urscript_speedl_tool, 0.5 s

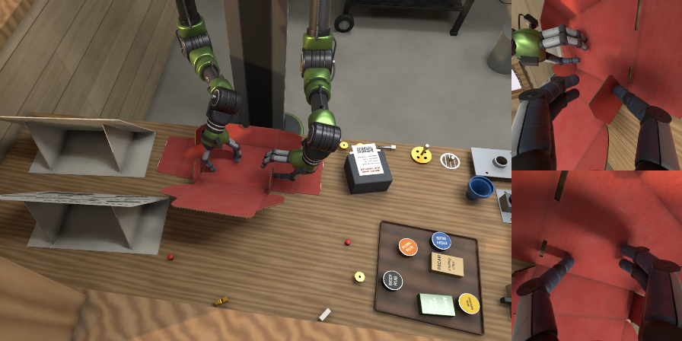R -153 1035 645, 16 96 -23, 89 -4 46, 66, tips 0 -42 146, 12 41 147, -12 40 146. L 9 977 580, -79 59 15, 55 80 -25, 50, tips 0 34 146, 12 -33 146, -12 -33 147. Base. Camera 1057, -4 86 51, 100 4 0

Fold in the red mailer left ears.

speedl(in_tool([0.000, 0.000, 0.000, 0.00, 0.00, 0.00]), a=5) # right
rq_move(125) # right
set_thumb([0.000, 0.000, 0.000]) # right
set_index([0.000, 0.000, 0.000]) # right
set_middle([0.000, 0.000, 0.000]) # right
speedl(in_tool([0.142, -0.039, -0.051, -0.11, -0.21, 0.16]), a=5) # left
rq_move(154) # left
set_thumb([0.000, 0.000, 0.000]) # left
set_index([0.000, 0.000, 0.000]) # left
set_middle([0.000, 0.000, 0.000]) # left
set_base([0.000, 0.000, 0.000])
